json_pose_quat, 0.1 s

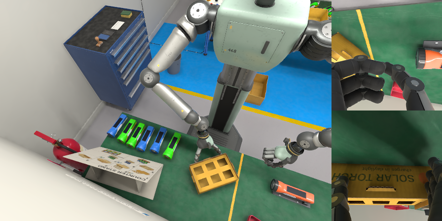R 443 4 850, 34 36 -87, -78 63 -4, 126, tips 0 -75 145, 23 74 147, 0 74 147, -23 74 147. L 382 302 944, 25 -21 -94, 12 98 -19, 0, tips 0 1 145, 23 -11 109, 0 -11 108, -23 -10 108. Base. Camera 808 4 1872, -45 -30 -84, -45 89 -8
{"right": {"position": [0.443, 0.004, 0.850], "rotation": [0.239, -0.419, 0.871, 0.094], "gripper": 0.126, "thumb": [0.000, -0.075, 0.145], "index": [0.023, 0.074, 0.147], "middle": [0.000, 0.074, 0.147], "ring": [-0.023, 0.074, 0.147]}, "left": {"position": [0.382, 0.302, 0.944], "rotation": [0.133, 0.046, 0.985, -0.101], "gripper": 0.000, "thumb": [0.000, 0.001, 0.145], "index": [0.023, -0.011, 0.109], "middle": [0.000, -0.011, 0.108], "ring": [-0.023, -0.010, 0.108]}, "base": [0.000, 0.000, 0.000]}

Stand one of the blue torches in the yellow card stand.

{"right": {"position": [0.443, -0.001, 0.853], "rotation": [0.238, -0.426, 0.868, 0.096], "thumb": [0.000, -0.075, 0.146], "index": [0.023, 0.073, 0.147], "middle": [0.000, 0.073, 0.147]}, "left": {"thumb": [0.000, 0.000, 0.146], "index": [0.023, -0.011, 0.108], "ring": [-0.023, -0.011, 0.108]}}
